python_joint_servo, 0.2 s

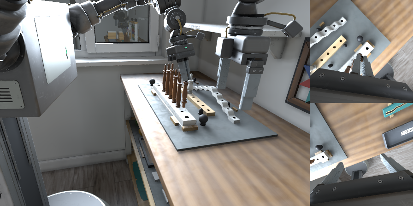R joints 130 21 -129 85 -71 39 148, 577 -248 1035, 0 0 -100, 0 -100 0, 110. L joints 117 22 -109 105 -58 9 129, 558 89 967, 24 -25 -94, -74 -68 -1, 8. Torso joints 638. Base. Camera 372 -642 1187, 9 91 -41, 100 -8 3
right.servo_j([2.270, 0.361, -2.245, 1.488, -1.246, 0.675, 2.585])
right.gripper.move(0.110)
left.servo_j([2.036, 0.385, -1.909, 1.841, -1.016, 0.156, 2.249])
left.gripper.move(0.008)
torso.move(0.638)
base.move(0.000, 0.000, 0.000)

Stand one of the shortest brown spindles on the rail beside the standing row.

right.servo_j([2.271, 0.363, -2.244, 1.491, -1.247, 0.674, 2.587])
left.servo_j([2.021, 0.380, -1.904, 1.852, -1.005, 0.151, 2.239])
left.gripper.move(0.000)
